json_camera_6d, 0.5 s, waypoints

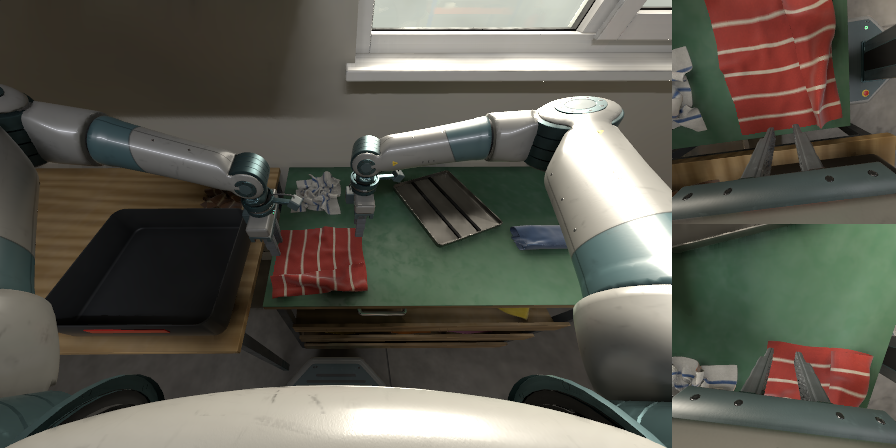R 71 9 701, 0 61 79, 1 79 -61, 39. L -171 62 644, 0 61 80, 1 80 -61, 33. Base. Head 0 52. Camera 615, 0 -61 -79
{"right": {"position": [0.071, 0.009, 0.701], "rotation": [1.000, -0.006, 0.001, 0.006, 0.789, -0.614], "gripper": 0.039}, "left": {"position": [-0.171, 0.062, 0.644], "rotation": [1.000, -0.005, 0.008, 0.009, 0.796, -0.605], "gripper": 0.033}, "base": [0.000, 0.000, 0.000], "head": [0.001, 0.908]}

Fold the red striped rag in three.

{"right": {"position": [0.071, 0.009, 0.702], "rotation": [1.000, -0.006, 0.001, 0.005, 0.790, -0.614], "gripper": 0.039}, "left": {"position": [-0.171, 0.140, 0.629], "rotation": [1.000, -0.005, 0.007, 0.008, 0.794, -0.608], "gripper": 0.030}, "base": [0.000, 0.000, 0.000], "head": [0.004, 0.907]}
